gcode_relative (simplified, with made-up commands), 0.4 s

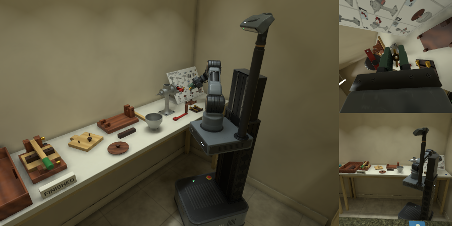R 3 -556 149, 78 -17 -60, -60 3 -80, 18. Base. Camera 674 1051 745, -25 -86 -44, -96 28 2

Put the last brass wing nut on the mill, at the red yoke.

G91 G1 X83.9 Y-3.6 Z25.3 A6.6 B-14.7 C0.5 S0.0
